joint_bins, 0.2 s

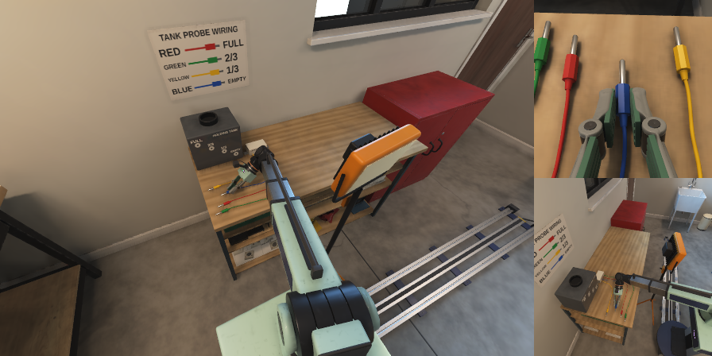R joints 14 76 100 134 50 -96 68, 687 24 822, -8 80 -59, 100 9 0, 13. Torso joints 635. Base. Camera 27 137 1623, 61 -28 -74, -41 -91 0

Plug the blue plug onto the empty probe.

130 131 118 118 134 146 147 0 128 128 128 128
